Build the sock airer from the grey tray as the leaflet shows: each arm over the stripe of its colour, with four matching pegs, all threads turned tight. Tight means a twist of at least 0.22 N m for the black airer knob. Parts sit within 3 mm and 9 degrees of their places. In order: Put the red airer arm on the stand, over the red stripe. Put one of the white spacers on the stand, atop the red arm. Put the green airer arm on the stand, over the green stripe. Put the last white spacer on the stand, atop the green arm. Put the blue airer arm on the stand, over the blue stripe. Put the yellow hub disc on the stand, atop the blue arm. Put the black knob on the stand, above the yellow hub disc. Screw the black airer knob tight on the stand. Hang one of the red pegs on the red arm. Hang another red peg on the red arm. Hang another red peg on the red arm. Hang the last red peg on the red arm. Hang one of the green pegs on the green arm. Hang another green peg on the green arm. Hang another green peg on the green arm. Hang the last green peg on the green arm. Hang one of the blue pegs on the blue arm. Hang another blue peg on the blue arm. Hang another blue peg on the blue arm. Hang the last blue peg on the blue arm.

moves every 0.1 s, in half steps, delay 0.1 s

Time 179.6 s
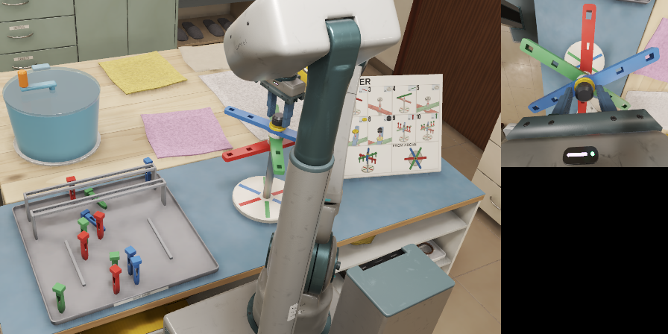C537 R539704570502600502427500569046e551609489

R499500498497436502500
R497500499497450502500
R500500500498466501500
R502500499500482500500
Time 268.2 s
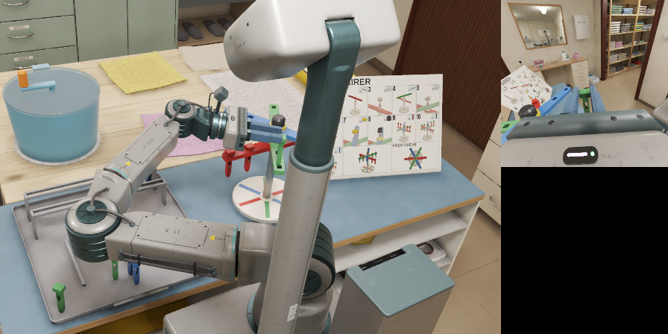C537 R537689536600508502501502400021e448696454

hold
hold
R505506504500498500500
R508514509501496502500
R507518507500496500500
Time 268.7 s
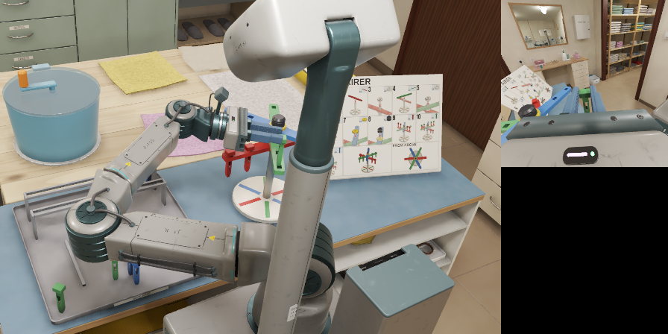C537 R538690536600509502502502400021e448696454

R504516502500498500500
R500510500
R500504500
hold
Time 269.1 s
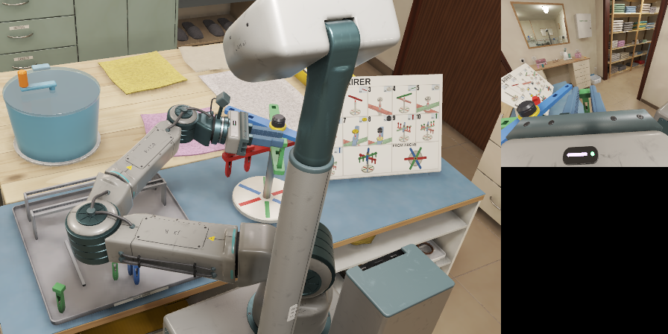C537 R538692537600509504504502400021e448697454

hold
R500508500
R500516500
R500532500
R502544499
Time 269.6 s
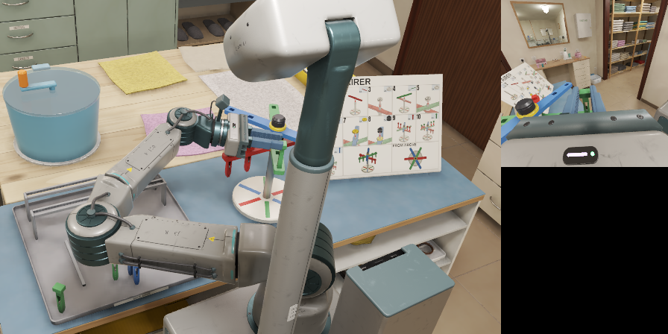C537 R538696537600509504504502400021e448699454

R502554499
R500556500
R500548500
R500532500
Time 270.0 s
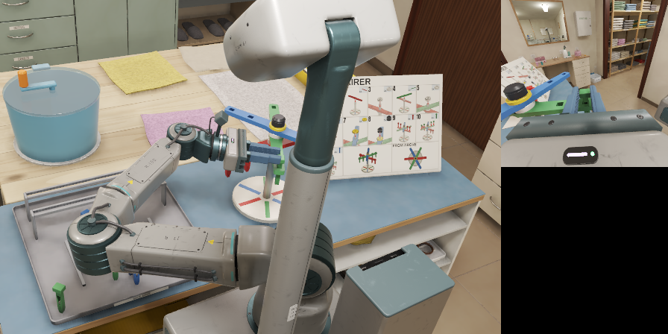C537 R538706537600509504504502400021e448704453

R500516500
R500506500
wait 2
R500502500500500500511
hold
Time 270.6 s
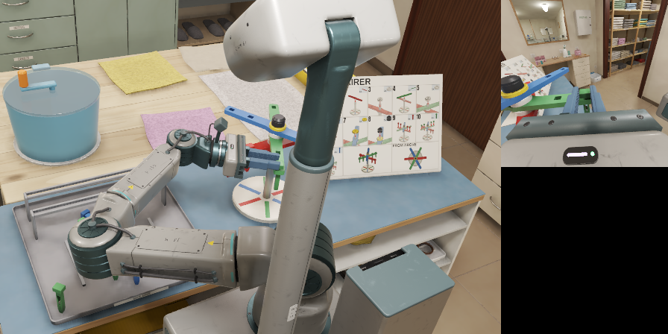C537 R538709537600509504504502400021e449706453

R500500500
hold
hold
hold
R500482500499500503500
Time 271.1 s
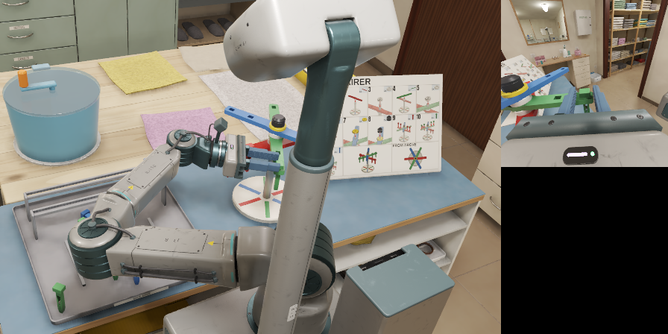C537 R538709537600509504504502400032e449706453

R500466500499498503500
R498464501500496507500
R494470499499494510500
R483472497499488520500
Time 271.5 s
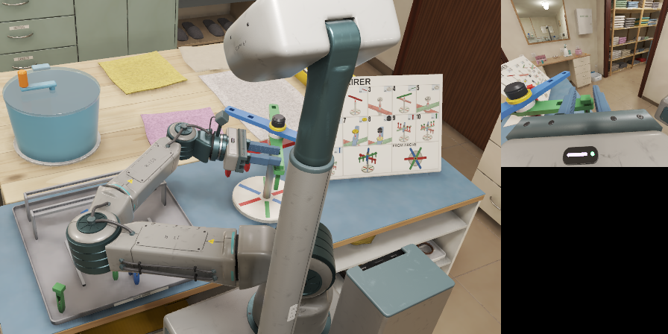C537 R538703537599512506505502400032e448699452

R472472494496482531500
R457472490493476548500
R446472487490470557500e519330435
R439470483487468564500e542312429
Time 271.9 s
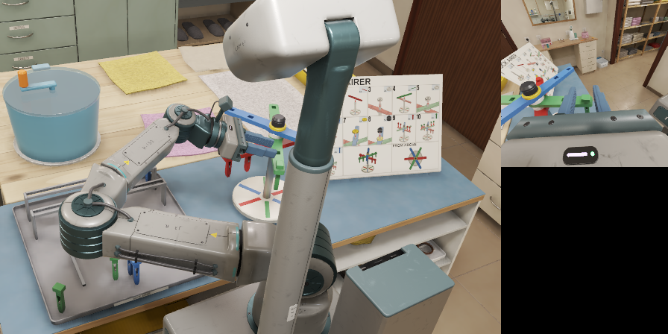C537 R531697535591538518519502402032e448672441

R435470481482466564500e567310435
R434468479478466565500
R431468476474466562500
R429464472469464559500
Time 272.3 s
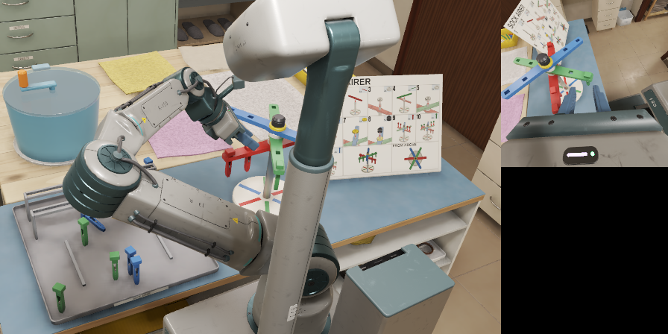C537 R518691531559576529541503409032e465634429

R428462471466460554500
R432458466464456550500
R439458461460454545500
R449460459464452536500
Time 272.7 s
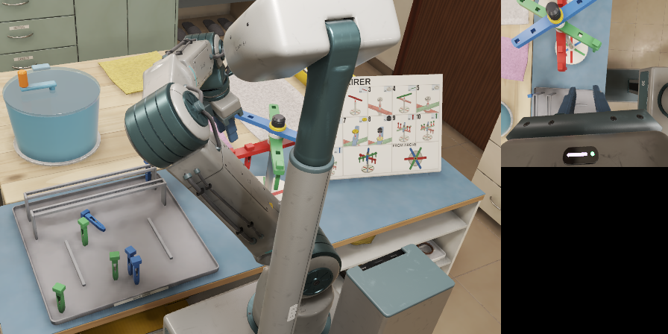C537 R504683524519596518565502424032e492610428

R460466461471452526500
R475476466481460515500
R489486476490472507500
R497494488496486501500
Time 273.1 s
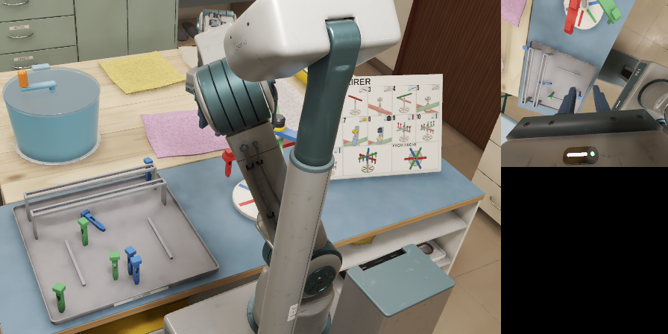C537 R497678517500600503585501447032e506602430

hold
hold
R500500500500500500500
hold
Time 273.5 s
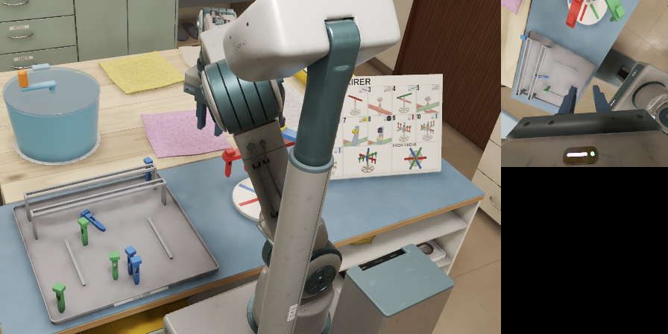C537 R497677516501600502587501451032e507602429

R500502500
R501504502498502501500
R501508502496502501500
R501512504496504501500
R502516506494506502500
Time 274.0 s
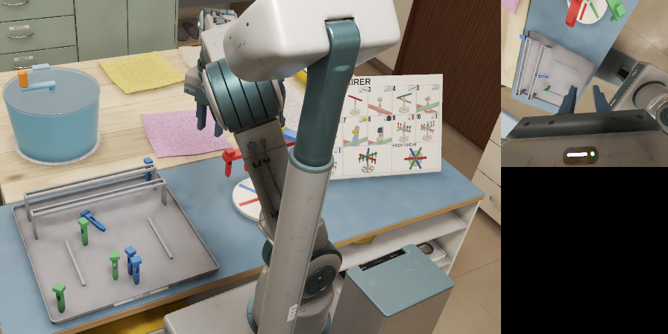C537 R497678516500600500587500450032e507602431

R499520506493508500500
R500522507491508501500e509494532
R499524506491510501500e516492535
R500524507491510504500e520492537
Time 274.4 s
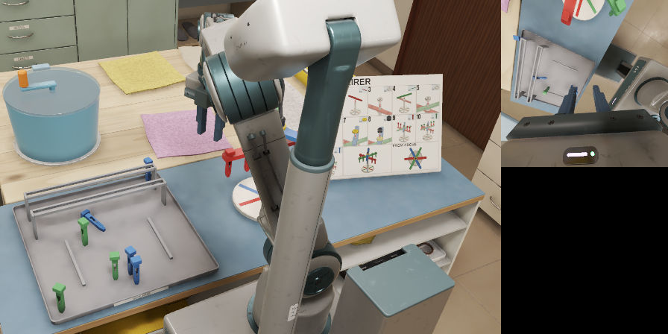C537 R496683518500600495584498445032e508601438

R499524506489512505500e518494538
R496520505489512505500e524492540
R496518505489512505500e528492539
R496514505490514507500e533492536
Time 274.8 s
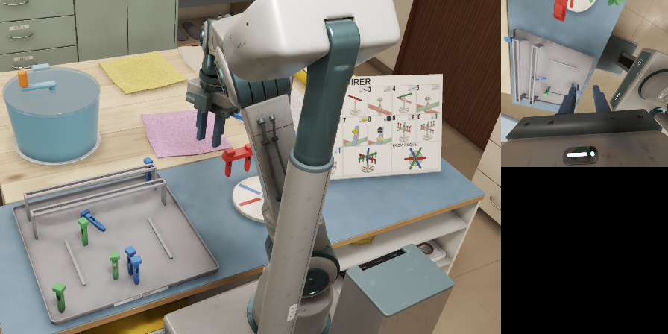C537 R496688519496599487579495439032e513599446

R495510503491514508500e538492533
R492502503493514507500e542492528
R494496502494514509500e543492522
R494492502495512508500e544492516
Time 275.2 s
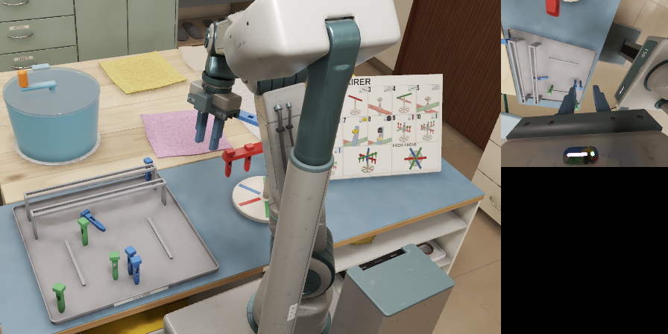C537 R495690519489598481573495431032e521598452

R494490499497508507500e545492511
R499488496501500504500e544494505
R505488492504492499500e541494497
R506488491507486496500e536494493
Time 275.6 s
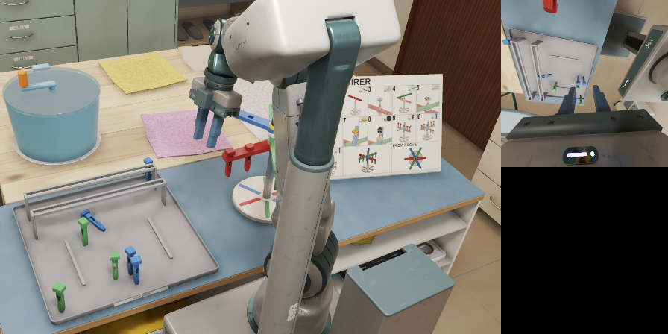C537 R494688519485597480570497429032e529597453

R506486491508482495500e533494488
R507484493511482495500e531496485
R506482494513484494500
R504480495513486494500
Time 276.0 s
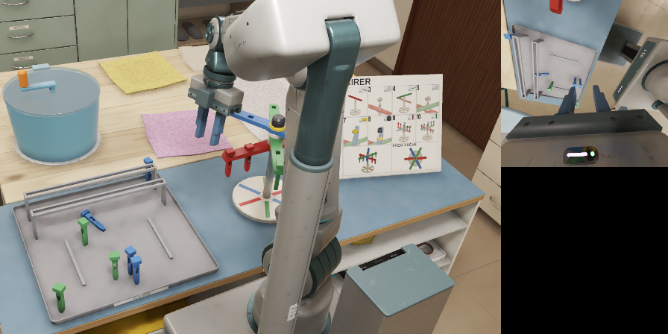C537 R495685518489598484577498437032e534596451

R502480496513486494500
R505480497512488492500
R503482498512490492500
R502484499513490494500e506498480
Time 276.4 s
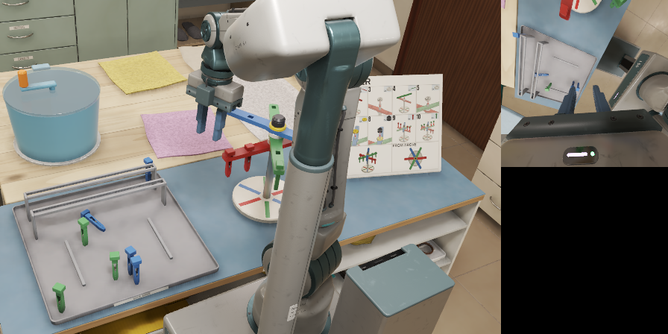C537 R496681516496600493584500445032e539595446

R502486499511492495500
R504486499508494495500
R502490499507494496500
R500494500505496497500
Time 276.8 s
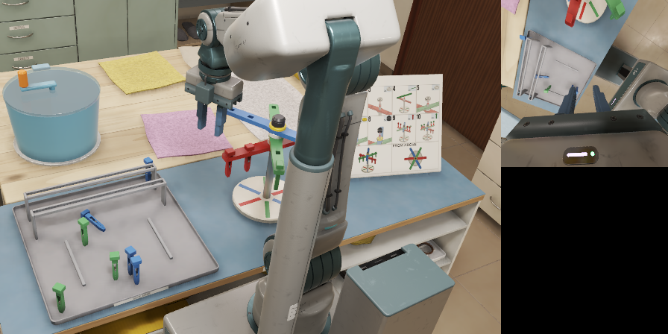C537 R497678516499600500586501449032e540595443

R500498500
hold
hold
R493500504500494500500
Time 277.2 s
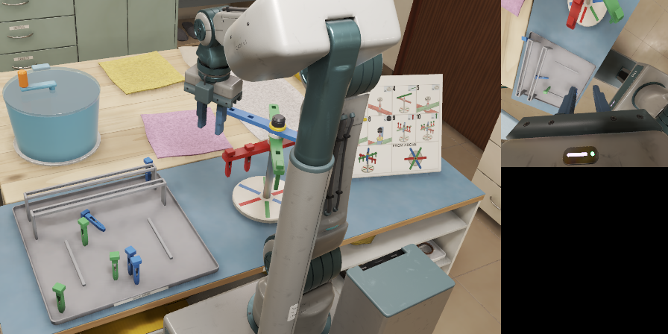C537 R497677516501600502587500451032e540595442

R486502507500488500500
R474518512500478500500
R462538515500468500495
R442560514500454500500
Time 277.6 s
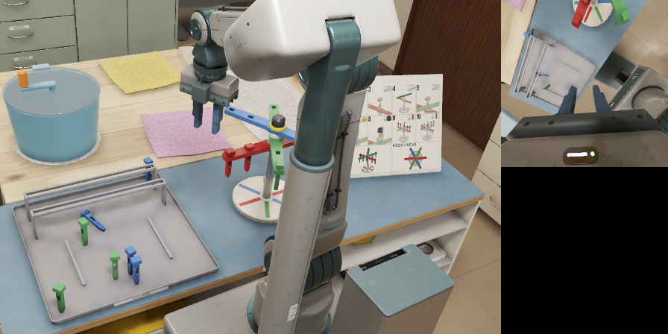C537 R493680518501600502592500461030e537595447

R427576509500442500500
R413588502500432500500
R405592498498428501500
R399594495498426501500e435528576
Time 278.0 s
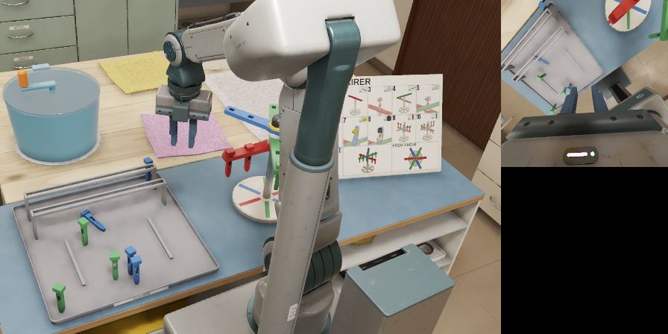C537 R477696519500600502600500503027e526598459

R399596495500426500500e433536577
R399594495500432500500
R395592492500438500500
R392590492501448502500
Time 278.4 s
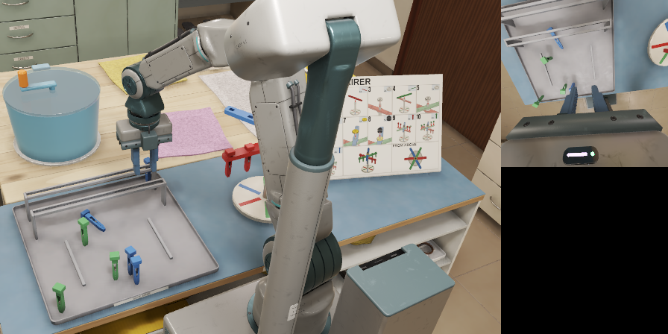C537 R456715518501600501586499551027e511607475

R392588492501456502500
R400580494501468502500
R409570493500480500500
R429554494500490500500
